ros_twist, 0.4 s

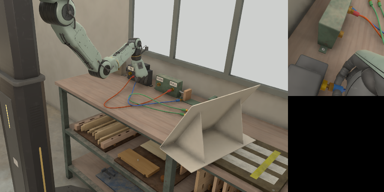R 707 126 39, 22 45 -86, -16 -86 -49, 0, tips 20 42 127, 25 68 131, 8 54 75, -14 52 67. Base. Camera -524 -1091 694, 66 63 -40, 70 -71 5

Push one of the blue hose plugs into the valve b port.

twist: {linear: {x: 0.021, y: 0.001, z: 0.000}, angular: {x: 0.00, y: 0.01, z: -0.02}}
gripper: {position: 0.000}
thumb: {thumb_x: 0.000, thumb_y: 0.000, thumb_z: 0.000}
index: {index_x: 0.000, index_y: 0.000, index_z: 0.000}
middle: {middle_x: 0.000, middle_y: 0.000, middle_z: 0.000}
ring: {ring_x: 0.000, ring_y: 0.000, ring_z: 0.000}
cmd_vel: {linear: {x: 0.000, y: 0.000}, angular: {z: 0.000}}
